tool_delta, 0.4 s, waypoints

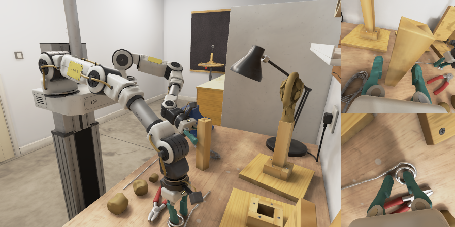R 24 447 459, 9 99 -8, -67 0 -74, 22. L 114 341 723, 63 35 -69, -74 0 -68, 62. Camera 466, 0 32 95, 100 0 0

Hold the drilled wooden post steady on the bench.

R500500505500500499500 L500500518499500500500
